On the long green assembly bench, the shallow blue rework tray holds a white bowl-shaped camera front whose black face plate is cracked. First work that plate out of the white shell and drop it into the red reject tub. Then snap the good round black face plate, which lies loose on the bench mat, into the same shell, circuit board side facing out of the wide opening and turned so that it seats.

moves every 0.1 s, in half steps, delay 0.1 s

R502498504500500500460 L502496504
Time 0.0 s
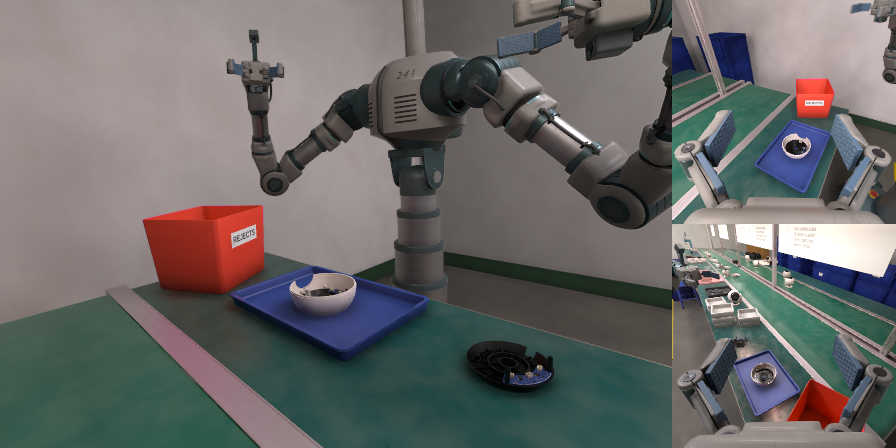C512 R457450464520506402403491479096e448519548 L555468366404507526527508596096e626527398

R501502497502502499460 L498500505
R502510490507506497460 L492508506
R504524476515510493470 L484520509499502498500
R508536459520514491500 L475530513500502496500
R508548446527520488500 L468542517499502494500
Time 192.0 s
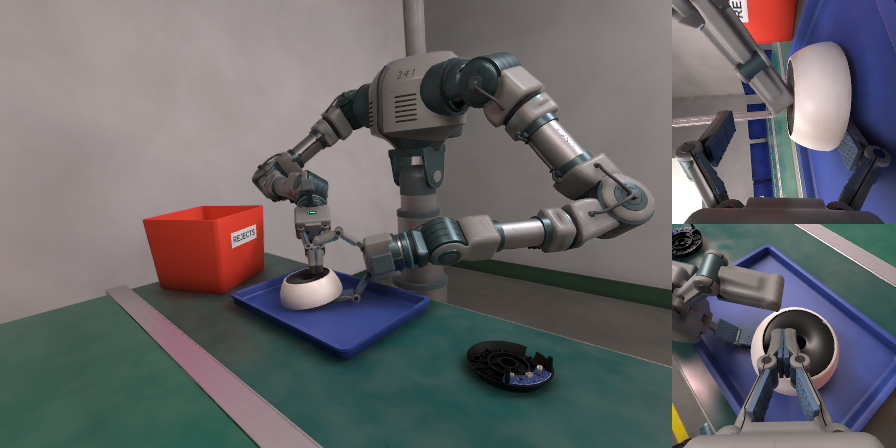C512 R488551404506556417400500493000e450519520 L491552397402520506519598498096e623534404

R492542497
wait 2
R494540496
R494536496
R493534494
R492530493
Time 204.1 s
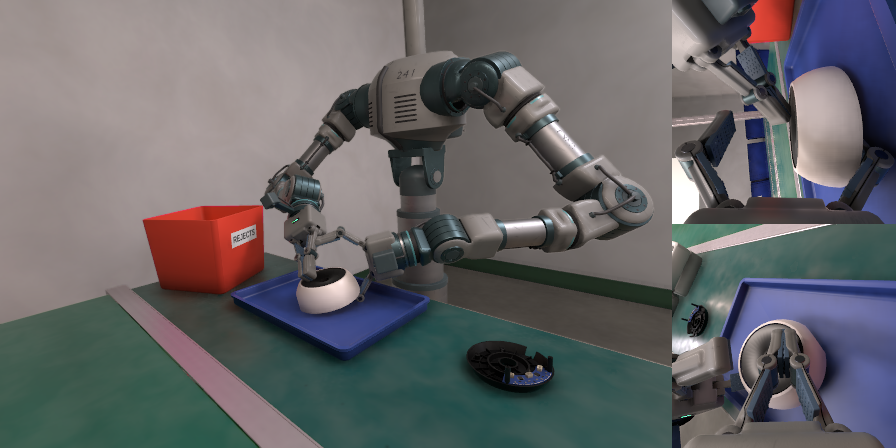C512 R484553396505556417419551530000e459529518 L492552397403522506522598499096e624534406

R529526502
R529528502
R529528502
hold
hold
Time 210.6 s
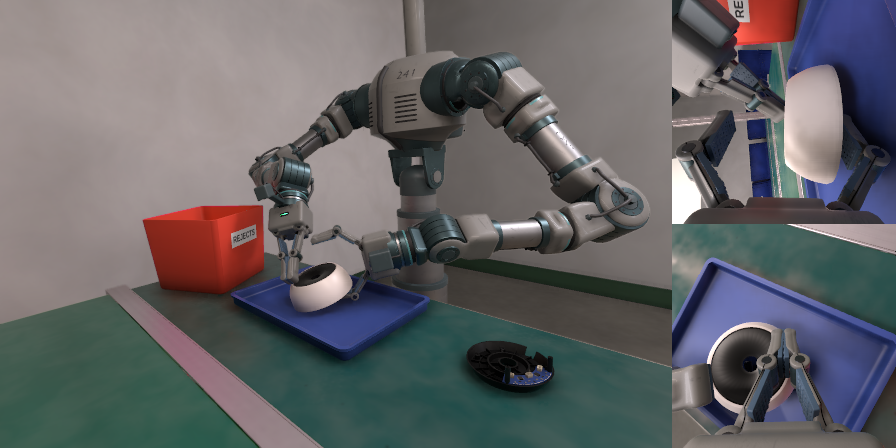C512 R476552394499574433406522525000e451513507 L490551397402520506520598499096e622535406

hold
hold
L505496502500498500482
L512494501499496498500
L518492501499494498500
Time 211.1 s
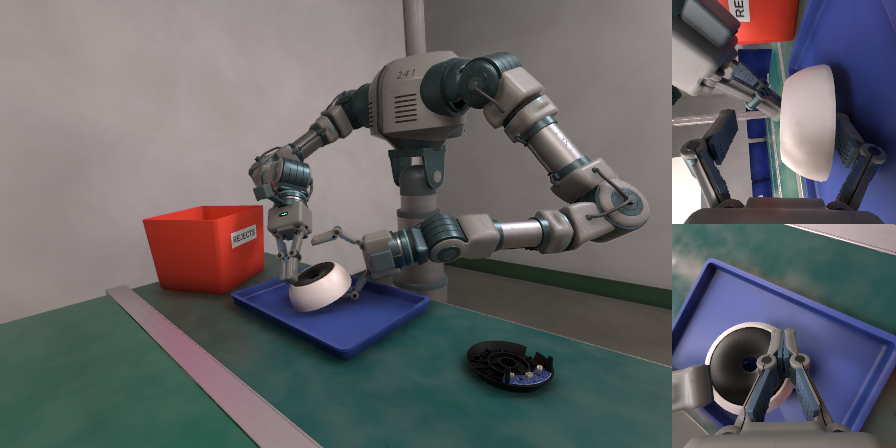C512 R476552394499574433406522525000e451513507 L491551397402521505521598499079e623536408

L522490501499492498500
L524490500501490497500
L524490500501490497500
L520492500499492498500
L513494499499494498500
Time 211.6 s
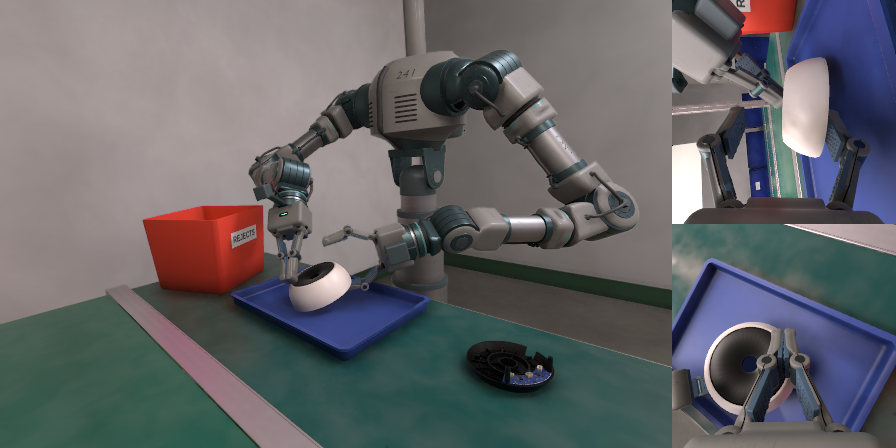C512 R476552394499574433406522525000e451513507 L498549397403523497523597501078e628538419

R500502504 L506496499
R500496504
R501486508501498502500
R503476516500494504500
R504466529500490509500
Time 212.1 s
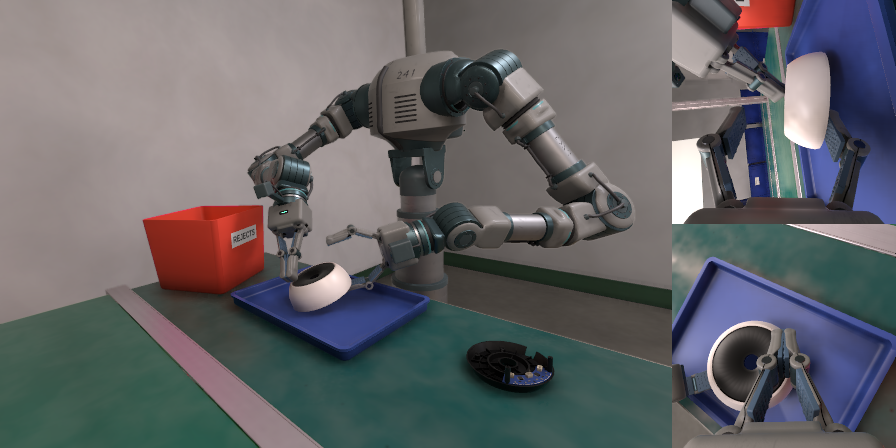C512 R476550395499574433405520523000e450512507 L498549396403523496523597501078e628538420

R506462541500486513500
R506460548500482515500e471470528
R507460549500482515500e471468528
R507460549500482515500e474470529
R508464547500482515500e477472528
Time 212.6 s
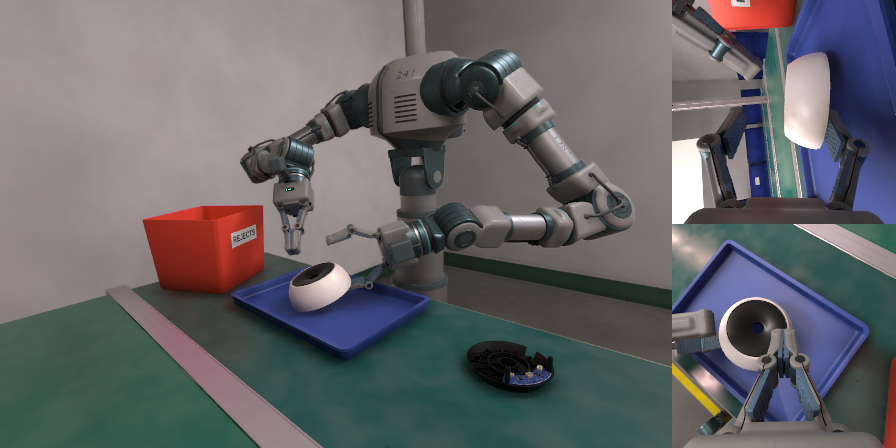C512 R478540407499574433401506509000e443505515 L498549396403523496523597501078e628538420

R507470539500486511500
R505480526501490508500
R502490514
hold
hold
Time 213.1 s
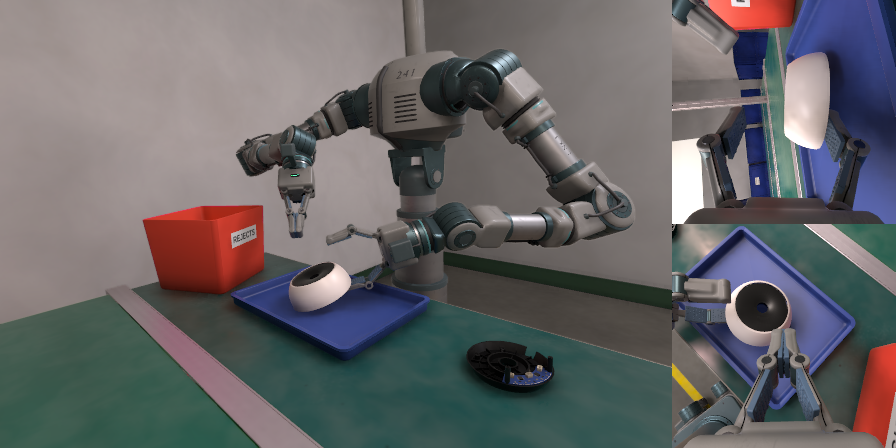C512 R479536413499574433400500501000e440501519 L498549396403523496523597501078e628538420

R501488508 L503494503500498504474
R501476517500502500500 L506490504500496511500
R500462529500506500500 L506484504503496516500
R500452538502508499500 L503480501502494519500
R499444542502508499500 L499482498501494517500
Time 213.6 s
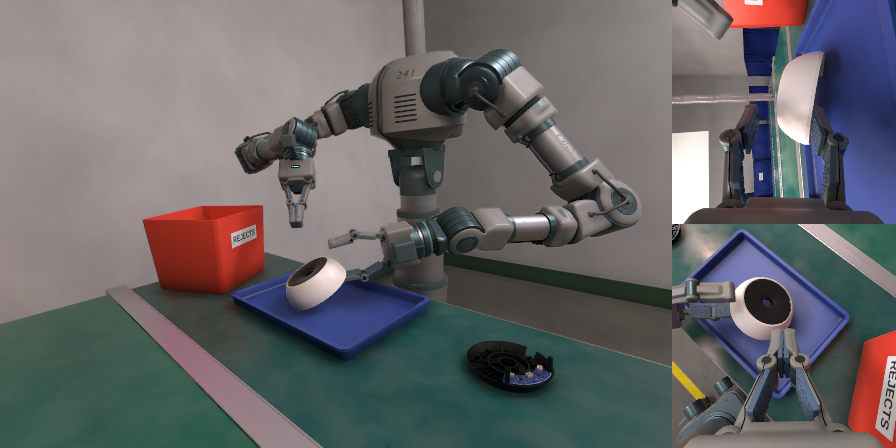C512 R479529418497575434400500505000e438498522 L499546396401513493513599503052e631536419

R501446541503508501500 L498486501500496511500
R500464529 L500490500501498506500
L501494502
hold
hold
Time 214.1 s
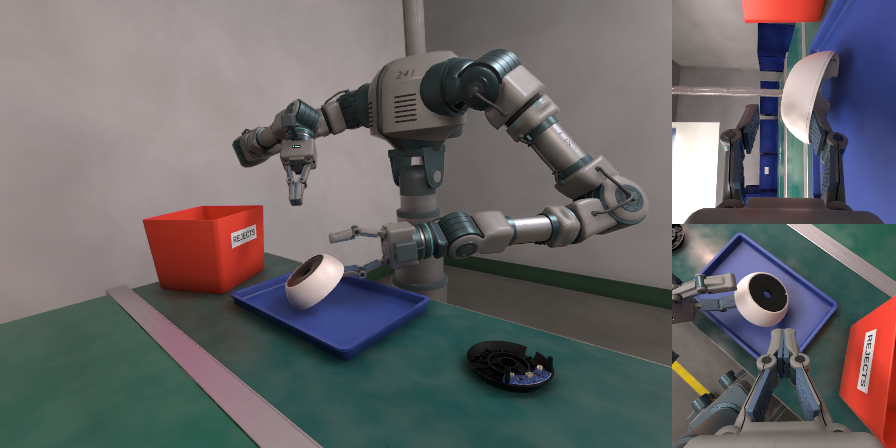C512 R479522424494576435400500508000e437495524 L499545396401507491507600504052e631535417

hold
hold
L500494504
hold
hold
hold
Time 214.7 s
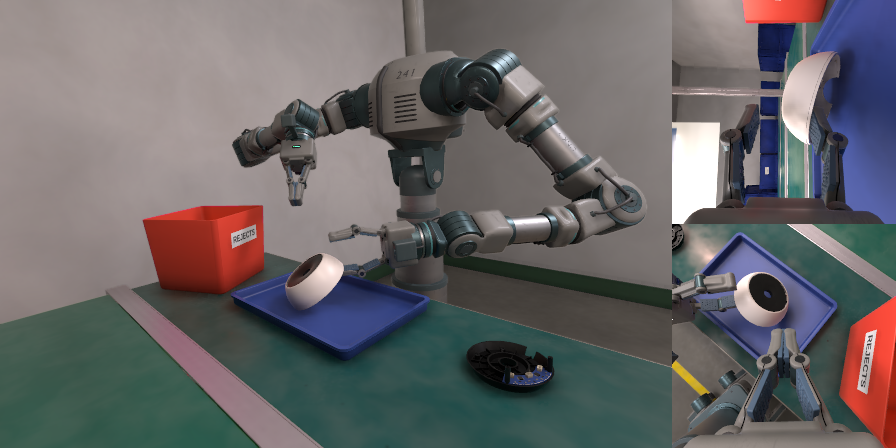C512 R479522424494576435400500508000e437495524 L499544396401507491507600504052e631535418

R501472522500504500500 L496496502500500504475
R500448539502508499500 L494494501501498506500
R499442547502510499500e487462515 L492490501500498509500
R501448541502510499500 L490488502500498511500
R501460532 L489486500500498511500
